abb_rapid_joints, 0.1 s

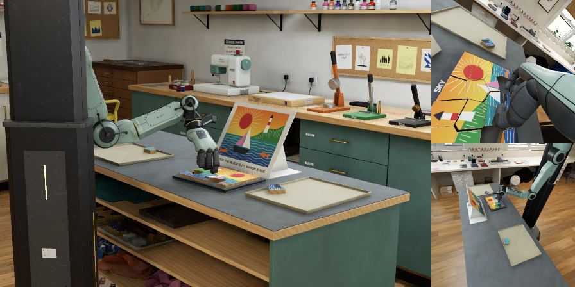R joints 59 11 97 -38 -105 82, 223 -469 41, 2 -3 -100, -87 -48 -1, 28, tips 21 24 129, 22 89 130, 8 52 90, -13 48 80. Torso joints 724. Base. Camera -2019 -658 599, 98 7 -20, 7 -100 0
MoveAbsJ [58.6,11.4,97.2,-38.2,-104.6,81.8], vmax, fine, tool0;
g_MoveTo 27.8;
Set_thumb [21.4,23.7,129.2];
Set_index [22.0,88.6,130.0];
Set_middle [7.8,52.5,89.8];
Set_ring [-13.4,48.3,79.9];
Set_torso [724.1];
Set_base [0.0,0.0,0.0];

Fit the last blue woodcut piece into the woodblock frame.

MoveAbsJ [59.5,11.7,99.0,-38.1,-104.6,78.2], vmax, fine, tool0;
g_MoveTo 30.8;
Set_thumb [21.4,21.6,130.2];
Set_index [21.0,90.6,132.0];
Set_middle [7.8,52.3,89.3];
Set_ring [-13.3,48.3,79.2];
Set_base [0.0,0.1,0.0];
